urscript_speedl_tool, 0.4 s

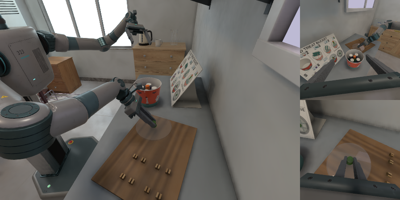R -1 484 501, 62 79 -5, -8 0 -100, 24. L -65 192 994, 33 52 -79, -86 -18 -48, 128. Base. Camera 544, -2 57 82, 100 3 0

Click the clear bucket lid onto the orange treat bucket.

speedl(in_tool([0.109, -0.117, -0.179, 0.07, 0.00, -0.08]), a=5) # right
rq_move(254) # right
speedl(in_tool([0.000, 0.000, 0.000, 0.00, 0.00, 0.00]), a=5) # left
rq_move(0) # left
set_base([0.000, 0.000, 0.000])
